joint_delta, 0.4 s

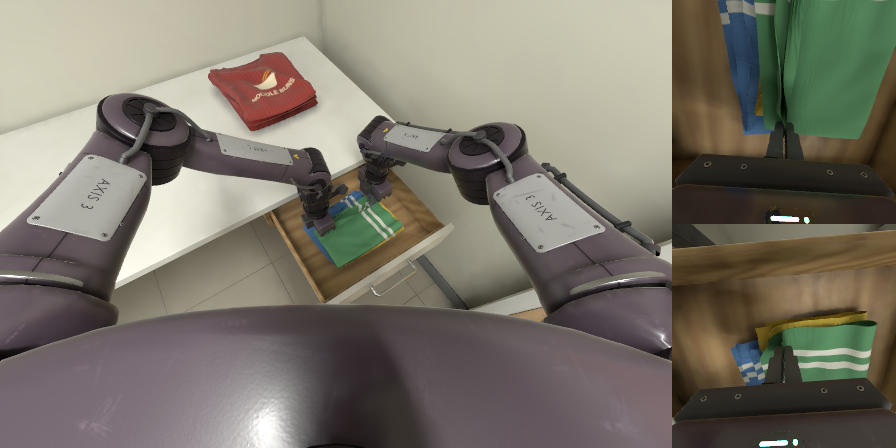R joints 76 2 -125 37 -58 18 12, 581 -118 717, -4 -3 -100, -84 -53 5, 3. L joints 83 8 -128 75 -50 5 -78, 467 48 719, -4 -3 -100, -85 -53 5, 3. Torso joints 731. Base. Head 0 62. Camera 122 0 1423, 47 0 -88, 0 -100 0

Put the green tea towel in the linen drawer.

R496489498479496509495497 L501499499497501502498497 T498 B500500500
